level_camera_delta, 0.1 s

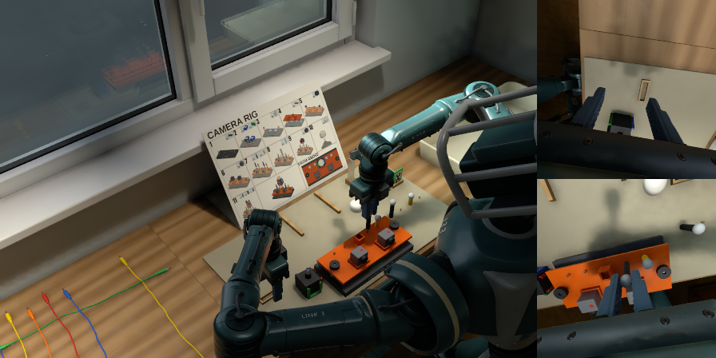R 207 1053 1069, 0 100 0, 79 0 61, 16. L -54 1072 853, 0 100 0, -53 0 85, 60. Base. Camera 1188, -3 65 76, 100 5 0

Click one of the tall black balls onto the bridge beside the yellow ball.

R500502500500500500491 L500500500 B500500500
